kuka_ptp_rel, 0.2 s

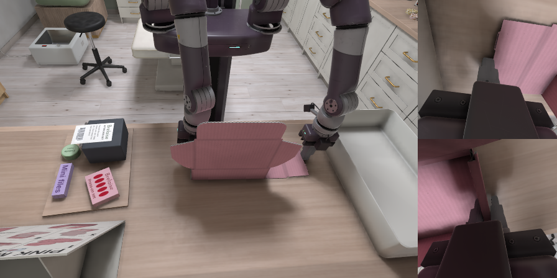R joints -16 56 7 94 -14 24 30, 473 -95 850, 1 -10 -99, -4 -99 10, 16. L joints 14 52 22 80 8 26 -24, 485 284 836, 1 -6 -100, -3 -100 6, 0. Torso joints 760. Base. Camera 927 -102 1446, -65 9 -76, 8 100 5

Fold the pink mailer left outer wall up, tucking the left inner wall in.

R: PTP_REL {A1 -0.06, A2 -0.04, A3 0.03, A4 0.05, A5 -0.05, A6 -0.05, A7 0.11}
R: GRIP(9.8)
L: PTP_REL {A1 0.83, A2 -1.58, A3 -0.19, A4 0.49, A5 3.24, A6 2.18, A7 -3.63}
